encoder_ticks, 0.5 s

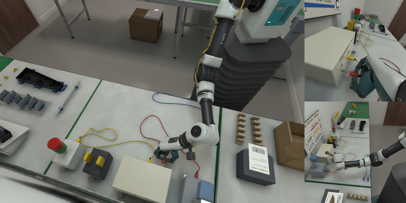R joints 27 16 61 -30 -79 121, 521 -504 838, 40 -18 -90, -42 -91 0, 2, tips 18 34 107, 19 57 109, 7 45 65, -10 42 57, -22 41 52. Torso joints 390. Base. Camera 704 -566 1587, -55 3 -83, 6 100 0
2353,2230,2737,1712,1150,3427,2,18,34,107,19,57,109,7,45,65,-10,42,57,-22,41,52,390,0,0,2048

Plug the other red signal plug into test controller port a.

2357,2230,2731,1711,1152,3427,0,18,38,105,20,52,106,7,45,65,-10,42,56,-21,41,52,390,0,0,2048
